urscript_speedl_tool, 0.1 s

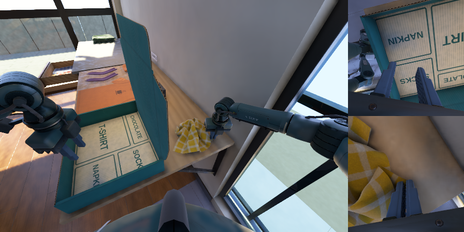R 199 525 440, -1 99 11, 100 0 2, 4. L -293 341 233, 0 100 5, 0 -5 100, 34. Base. Head 0 41. Camera 1340, 0 66 75, 100 0 0

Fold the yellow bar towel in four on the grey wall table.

speedl(in_tool([0.000, 0.000, 0.000, 0.03, 0.03, 0.00]), a=5) # right
rq_move(254) # right
speedl(in_tool([0.000, 0.000, 0.000, 0.00, 0.00, 0.00]), a=5) # left
rq_move(176) # left
set_base([0.000, 0.000, 0.00])
set_head([0.00, 0.00])
